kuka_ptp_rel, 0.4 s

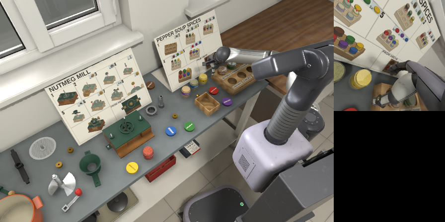R joints 94 40 73 80 60 60 -109, 638 -179 96, 0 -1 -100, 95 -32 0, 67, tips 13 -1 104, 20 79 105, 5 79 106, -8 34 54. Torso joints 687. Base. Camera -172 446 1019, 55 -25 -79, -41 -91 0

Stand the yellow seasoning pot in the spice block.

PTP_REL {A1 -1.73, A2 -3.99, A3 0.31, A4 -2.42, A5 -1.17, A6 0.75, A7 2.81}
GRIP(67.1)
